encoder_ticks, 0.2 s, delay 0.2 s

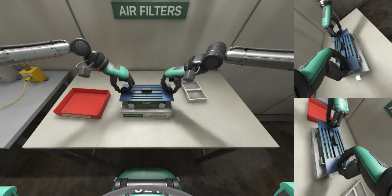R joints 116 58 -110 119 86 -45 15, 477 -108 942, 0 0 -100, 67 74 0, 25, tips 14 27 124, 24 66 125, 6 67 125, -9 41 57, -22 41 51. L joints 110 55 -105 107 116 -52 -35, 476 108 943, 0 1 -100, -21 98 1, 24, tips 15 -27 124, 24 -64 124, 6 -67 124, -10 -41 56, -22 -41 51. Torso joints 227. Base. Head 0 41. Camera 145 0 1273, 65 0 -76, 0 -100 0
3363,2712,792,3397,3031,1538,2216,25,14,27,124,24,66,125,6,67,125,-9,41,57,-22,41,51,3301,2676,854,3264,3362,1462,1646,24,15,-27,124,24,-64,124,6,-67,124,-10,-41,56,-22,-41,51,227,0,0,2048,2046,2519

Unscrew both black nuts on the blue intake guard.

3273,2655,875,3218,3412,1422,1528,8,16,55,114,22,51,121,6,54,120,-10,43,57,-21,42,51,3423,2691,720,3421,2947,1549,2385,7,18,-59,111,22,-52,121,6,-51,119,-10,-42,56,-21,-41,52,229,0,0,2048,2046,2519
